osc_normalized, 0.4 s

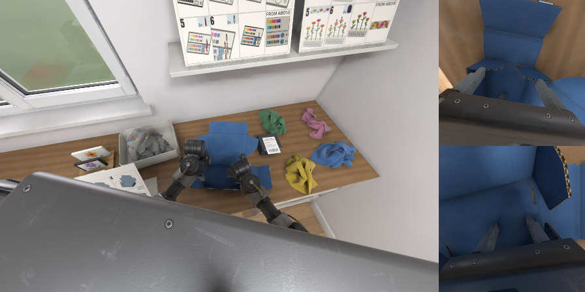R 416 -18 16, 18 3 -98, 15 -99 0, 60. L 401 154 90, 1 -10 -99, 100 10 0, 108. Base. Head 12 58. Camera 113 14 807, 52 11 -85, 21 -98 0

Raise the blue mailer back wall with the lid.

[0.000, 0.000, 0.000, 0.000, 0.000, 0.000, -0.09, -0.016, -0.001, -0.050, 0.001, -0.030, 0.003, -0.53, 0.000, 0.000, 0.000, 0.000, 0.000]
